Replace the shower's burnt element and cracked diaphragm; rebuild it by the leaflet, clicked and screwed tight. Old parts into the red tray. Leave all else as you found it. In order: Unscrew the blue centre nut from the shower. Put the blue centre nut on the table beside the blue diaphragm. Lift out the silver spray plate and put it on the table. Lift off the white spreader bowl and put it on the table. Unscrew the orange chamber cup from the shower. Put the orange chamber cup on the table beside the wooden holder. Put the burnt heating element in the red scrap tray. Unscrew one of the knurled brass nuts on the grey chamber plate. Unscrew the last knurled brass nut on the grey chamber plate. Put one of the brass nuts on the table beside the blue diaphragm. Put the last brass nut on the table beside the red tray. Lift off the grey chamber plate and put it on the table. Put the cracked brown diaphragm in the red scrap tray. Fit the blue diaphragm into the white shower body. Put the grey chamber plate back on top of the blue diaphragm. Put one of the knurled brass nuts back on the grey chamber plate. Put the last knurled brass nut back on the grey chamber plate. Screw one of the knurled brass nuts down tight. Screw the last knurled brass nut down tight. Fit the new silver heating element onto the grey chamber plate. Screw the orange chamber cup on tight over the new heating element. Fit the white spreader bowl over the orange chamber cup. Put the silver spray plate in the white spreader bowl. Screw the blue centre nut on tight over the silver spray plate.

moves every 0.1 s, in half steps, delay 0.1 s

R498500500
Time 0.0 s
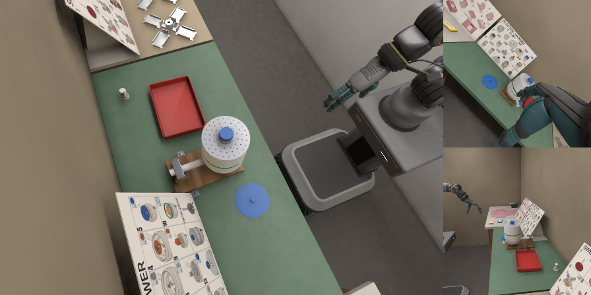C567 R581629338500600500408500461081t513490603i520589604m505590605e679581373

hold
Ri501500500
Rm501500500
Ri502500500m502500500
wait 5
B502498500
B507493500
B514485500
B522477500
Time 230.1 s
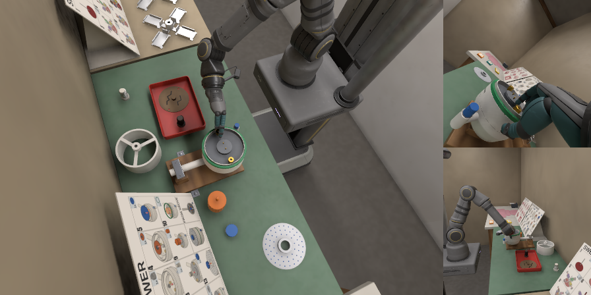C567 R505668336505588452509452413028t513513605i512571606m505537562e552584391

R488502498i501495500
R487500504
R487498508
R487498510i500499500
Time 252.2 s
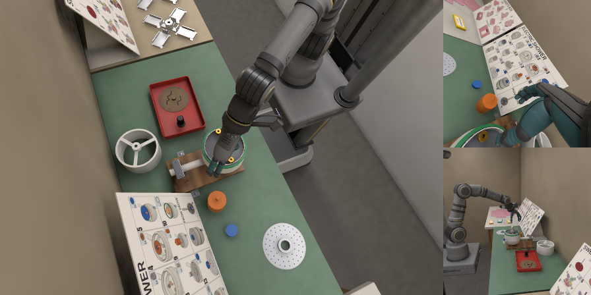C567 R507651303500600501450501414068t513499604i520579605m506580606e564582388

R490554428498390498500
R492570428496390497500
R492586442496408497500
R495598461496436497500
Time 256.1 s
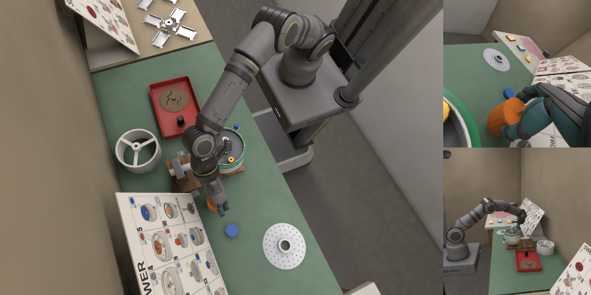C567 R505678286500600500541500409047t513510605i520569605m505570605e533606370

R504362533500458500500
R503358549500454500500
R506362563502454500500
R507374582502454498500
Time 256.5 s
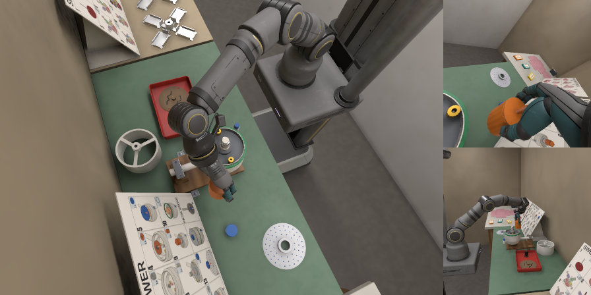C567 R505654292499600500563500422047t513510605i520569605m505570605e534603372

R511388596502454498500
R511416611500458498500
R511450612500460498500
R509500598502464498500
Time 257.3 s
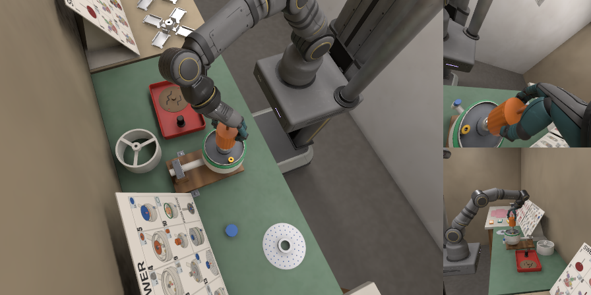C567 R509643321500600500592500460047t513510605i520569605m505570605e538593385

R498556502500490500500
R500530502
hold
hold
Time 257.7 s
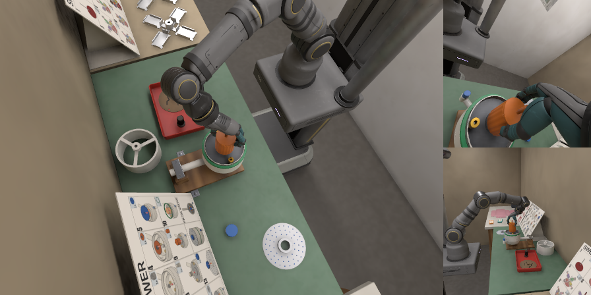C567 R509653321500600500594500467047t513510605i520569605m505570605e536595383

R500498502
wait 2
R500500502502500500500
R499502504504500499500
R497506504
R498508502
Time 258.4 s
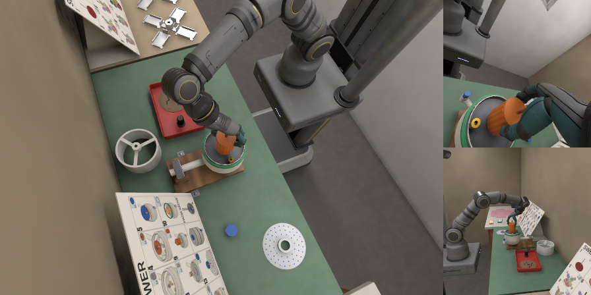C567 R509653322500600501594500467047t513510605i520569605m505570605e536595383

R500510500
R500510500
R500506502
hold
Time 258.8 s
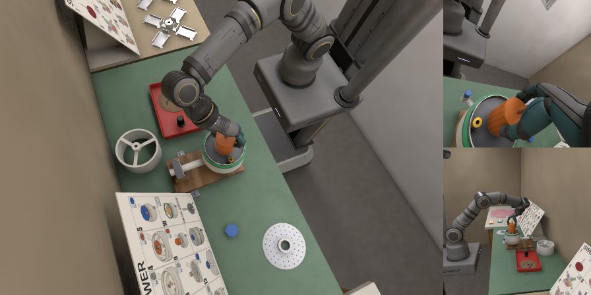C567 R509654322500600502594500466047t512510605i520569605m505570605e536595383

R500498502
hold
hold
R500500502
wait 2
R500500502500522500500t500522496m500490499
R500500502500548500500
R500500502500582500500
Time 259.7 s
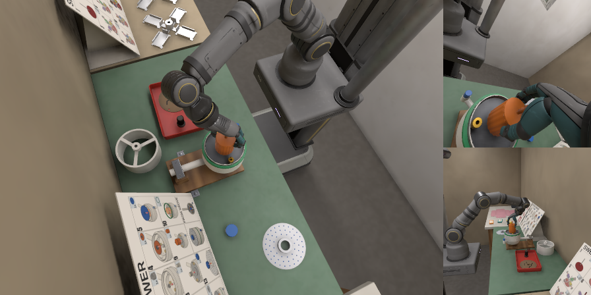C567 R509654322500600502593500464047t512510605i520569605m505570605e536595383

R500500502500602500500
R500500502500616500500
R498502502498618502500t504521496
R498502502498620502500
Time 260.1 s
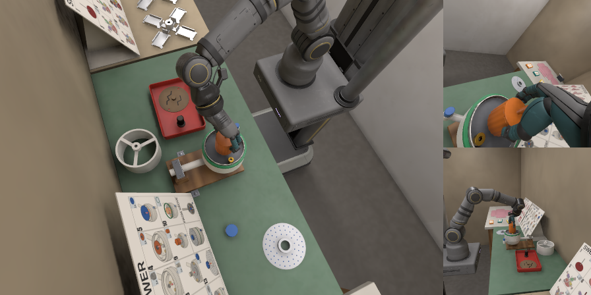C567 R509654322501600502559501419047t510510604i520569605m505570606e546586391

R498502502500618500500
R498502502500618500500
R498502502500610500500
R498500502498578502500
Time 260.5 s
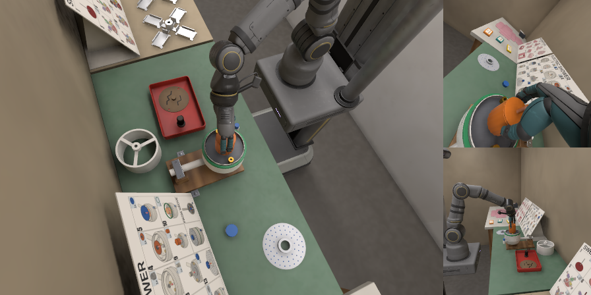C567 R509655321502600500488500401047t512511604i520569605m505571606e563580396

hold
R498500502500510500500
hold
hold
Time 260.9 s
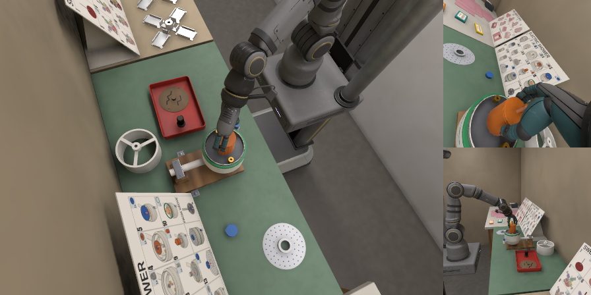C567 R509655321501600498455499411047t513511604i520570605m505571606e569579398

R496492497502500502500t501517498i499490499m500491499
R497486494501500504500t500506500i499496500m500496500
R503484474501492504500t500499500i500501500m500501500
R512488455500484502500i500502500m500502500
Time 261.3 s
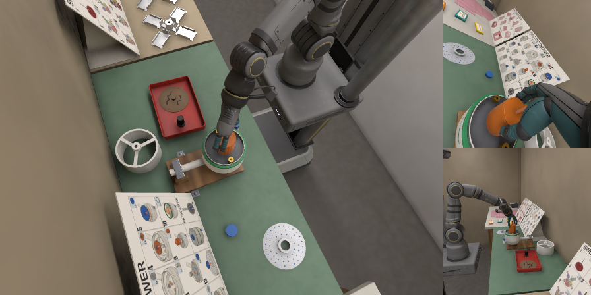C567 R509654321501600500455500411048t513509605i520569606m505570606e569579398

R514492441500478500500t501502500i500504500m500504500
R506496438500478500500t501505500i500504500m500504500
R488496442500476500500t497504500i500505500m500505500
R472498452500476500500t493499500i500510500m500510500
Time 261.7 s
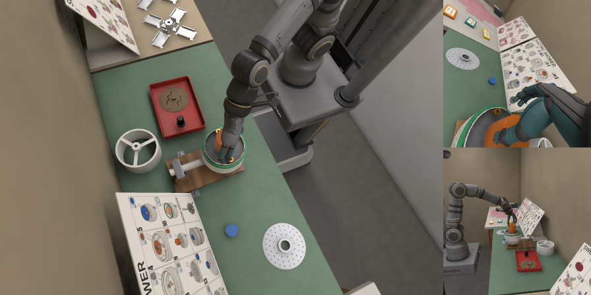C567 R511653313500600500465500406061t518499604i520572606m505573606e564580395

R460498468500476500500t490497501
R455498488500476500500t487496500m500504499
R454498512498474502500t486495499
R461500531498474502500t483490498
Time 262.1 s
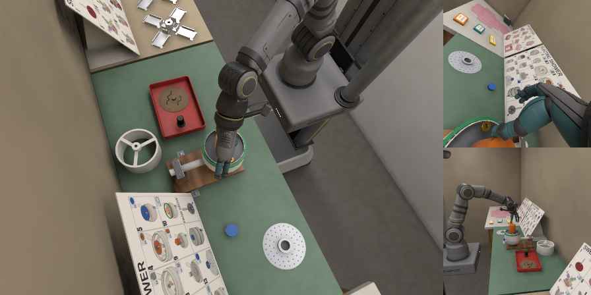C567 R508653306500600500476500403067t524502605i520581606m505582606e556582391

R480502546500474500500t484484497
R501502551500474500500t490480496
R522502545500474500500t498483496
R535500537500476500500t503489497
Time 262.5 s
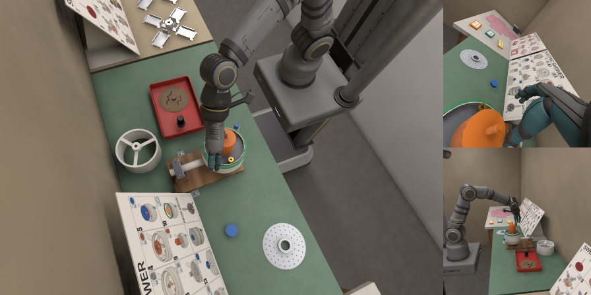C567 R502653312500600500493500400071t503498604i520582606m505581605e553583392

R545500524500476498500t508499501
R551500511500476498500t508506502
R549500493500476498500t507508503
R546500476500478500500t507509502
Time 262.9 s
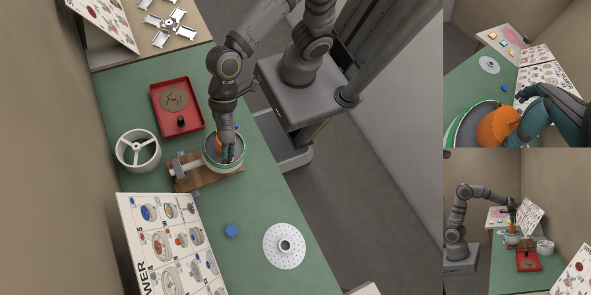C567 R510653317500600499508500400080t507489602i520582606m505581605e557581395

R534502460500478500500t506511502
R518502454500478500500t502513502
R496502455500476500500t497511502
R479502463500476500500t493509501
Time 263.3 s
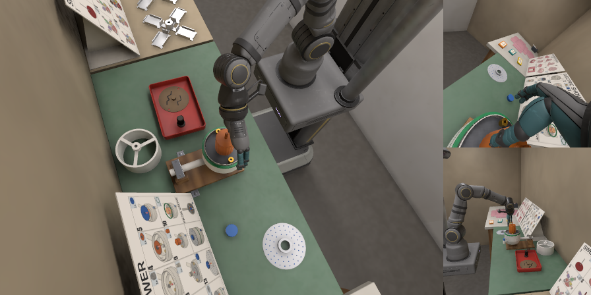C567 R517653312500600500521500402074t520495604i520582606m505581605e556582393

R463502477500476500500t490505501
R455502492500476500500t488500500
R456502514500476500500t487494499
R461504531500476500500t489488499
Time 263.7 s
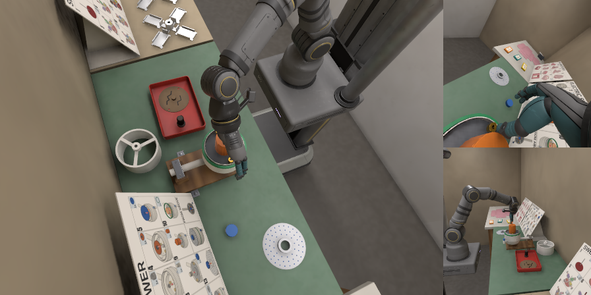C567 R513653306500600500535500406058t518511606i520582606m505581605e547586389

R475502547498476500500t494484498
R493502554500478500500t500481498
R513502552500478500500t505484498
R532500545500478500500t509489499
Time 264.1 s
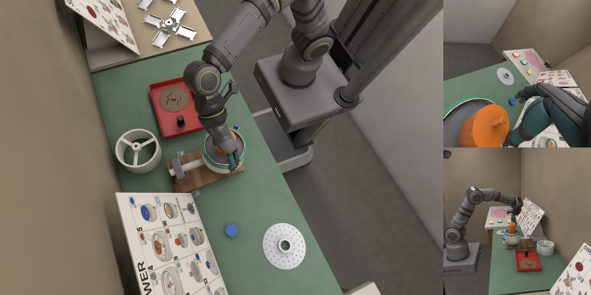C567 R508653311499600500547500412065t502504604i520582606m505581605e544588391

R544500532500478500500t511495500
R550500519500478498500t511500501
R551500499502478498500t510503501
R547500482500476498500t507506502
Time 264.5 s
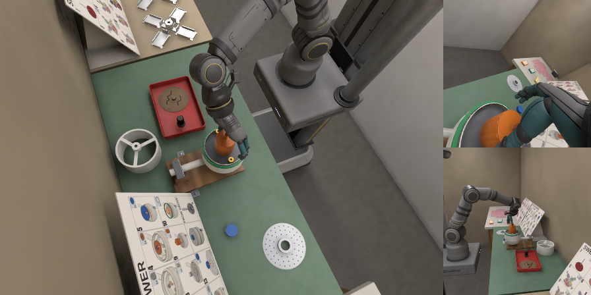C567 R515654319499600499561500420081t511488602i520582606m505581605e548585393

R533500468500476500500t503507502
R518500460500476500500t499508502
R497502459500478500500t495510502
R481502463500476500500t489508502
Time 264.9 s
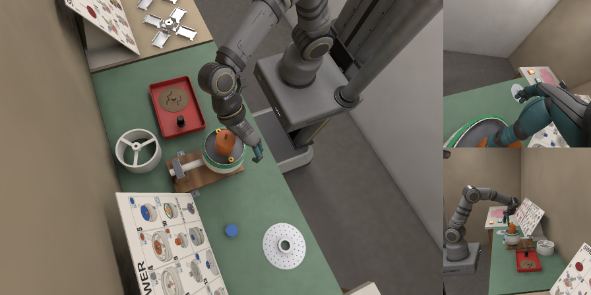C567 R522654315500600500571500430077t525492603i520582606m505581605e546586391

R463504477500476500500t484505501
R451504491500476500500t482498500
R442506510500476500500t485491499
R440508526500476500500t489484498
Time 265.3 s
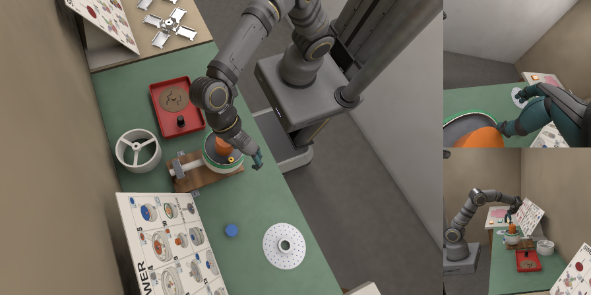C567 R519653310500600500581500441057t516512605i520582606m505581605e539592386

R448514556500474500500t497481498
R462518576498476500500t502483498
R480514562498482500500t505491499
R491508533500492500500t506500500
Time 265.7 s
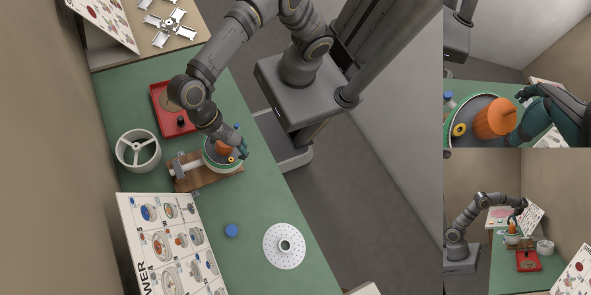C567 R510656318500600500589500454074t506495604i520582606m505581605e534595386

Rt505505501
hold
hold
Rt501504500i500498499m500497500
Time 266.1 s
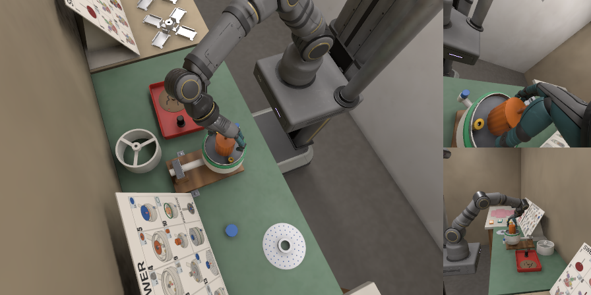C567 R509657322500600500590500457073t512496604i520582606m505581605e534595388

Rt501506500i500496499m500495500
Rt501506500i500496500m500495500
Rt500506500i500494500m500495500
Rt500506500i500493500m500495500
Rt500506500m500495500
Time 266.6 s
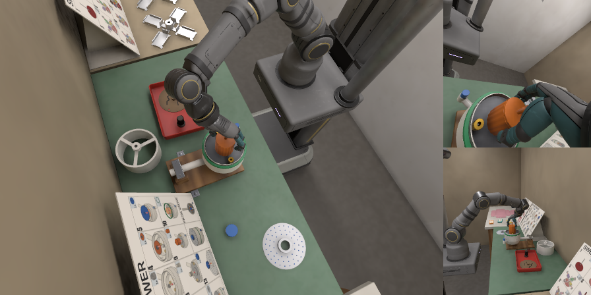C567 R509657322500600500590500457061t513503604i520577605m505576605e534595388

Rt500506500i500494500m500495500
Rt500505500i500494500m500495500
Rt500500501i500499500m500498500
Rt500509500i499496500m500497500
Rt501520498i499491500m500492499
Rt502527495i499487499m500489498
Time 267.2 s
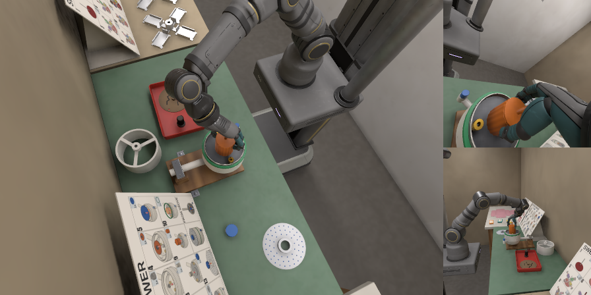C567 R509657322500600500590500457048t512509605i520570605m505570605e534595388

R500498502500502500500m500489498
R500498502500512500500i499486498m500487497
R500498502500528500500
R500498500500546500500
R500498502500560500500
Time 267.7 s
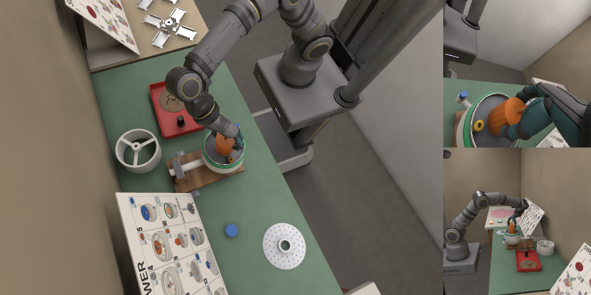C567 R509657322500600500587500451047t512510605i521569605m505570605e535594389

R500498502500568500500
R500498502498570500500
R498498502498570500500
R498498502500568500500t504526494
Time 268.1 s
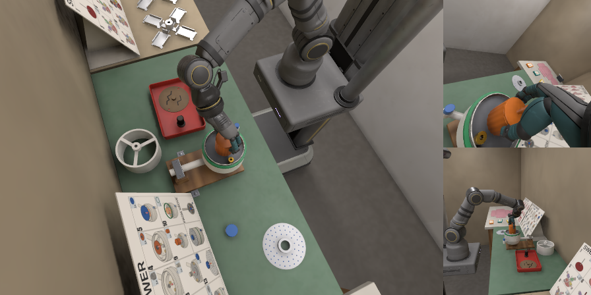C567 R509657321500600500562500421047t512510605i521569605m506570605e543587393

R498498502500568500500
R498498502500568500500
R500498502500570500500
R500498502500570500500
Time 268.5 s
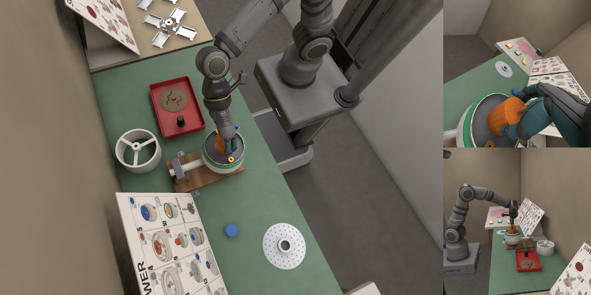C567 R509657321500600500523500403047t513510604i521569605m506570605e553582396

R498498502500570500500
R498498502500568502500
R498500502500482500500t507525495i497486498
hold
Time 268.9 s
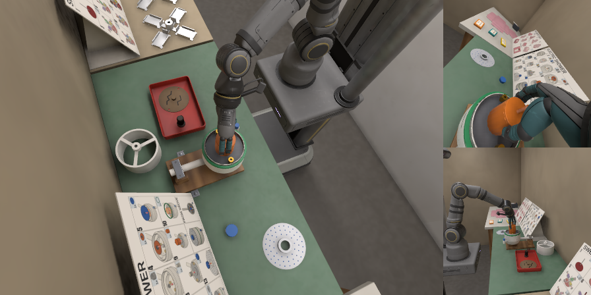C567 R509657321500600500481500402046t509511604i522569605m507570605e563580397

Rt509525495
hold
Rt500526495
R502498502500506500500
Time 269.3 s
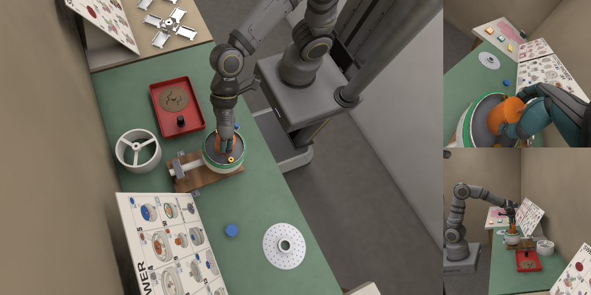C567 R508657321500600500498500400047t516510605i520570605m505569605e559581397

R502498502500520500500
R502498502500536500500
R500500502500544500500
R500498502500542500500
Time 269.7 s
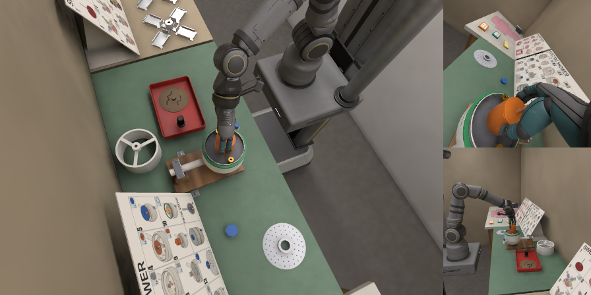C567 R509657321500600500488500401047t513510605i520569605m505570605e562580397

hold
R496498501500512500500
Rt511526495
R496498503
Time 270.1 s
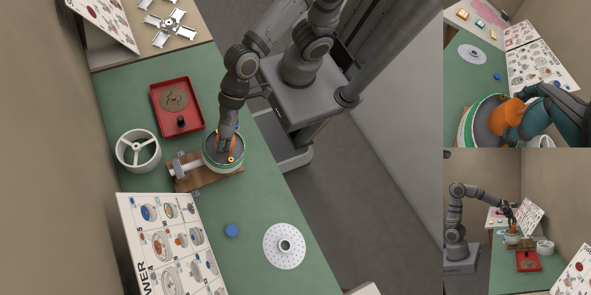C567 R509657321500600500470500404046t507510604i521568605m507570605e566579397

Rt513526495
Rt508516498i498492499m499492498
R496500503t501503500i500499500m500498500
Rt499499500i500501500m500501500
Rt500499500i500501500m500501500
Rt500498500i499502500m500502500
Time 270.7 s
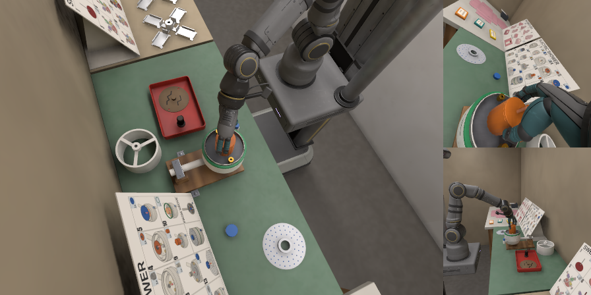C567 R509657321500600500470500405050t507509604i522570605m507572605e566579397

R500498502t500498500i499502500m500502500
R500492502t501492500i499507500m499507500
R500476500t503492500i499508500m499508500
R498456502500502500500t504494500i499505500m499504500
R494436501500504500500t504498500m499500500
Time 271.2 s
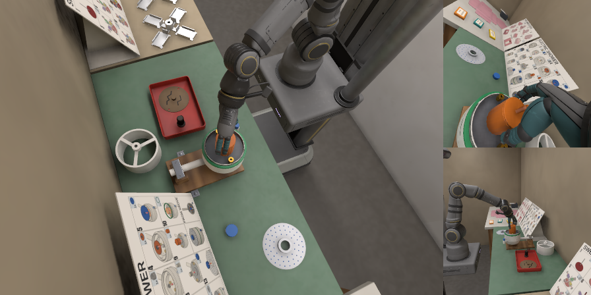C567 R509655322500600500469500405063t508502604i521577605m507578605e566579398

R478434501500514500500
R447454503500536500500
R413484504500560498500
R384510507500580500500
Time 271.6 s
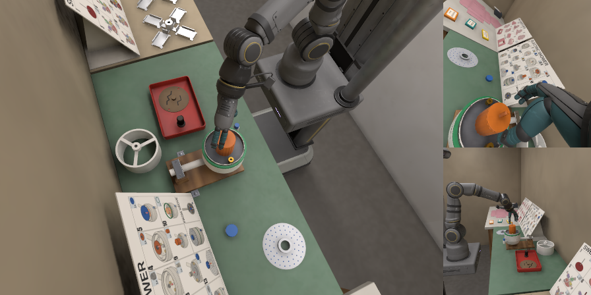C567 R507646322500600500464500407065t512501604i521579605m506579605e569579398

R368528506500590500500
R362542506500594502500
R362552506500596502500
R364558506499594504500
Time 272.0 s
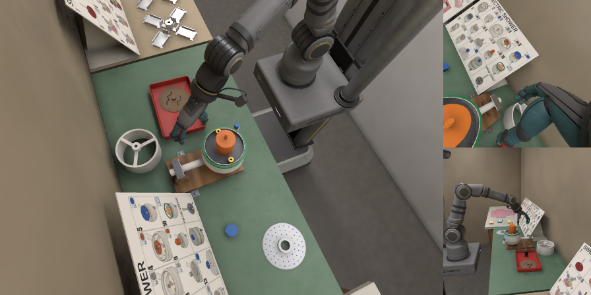C567 R484648323502600501420502440065t512501604i521579605m506578605e556582394

R366564506499592504500
R370570507499590504500
R380574506501584504500
R396574506502572502500
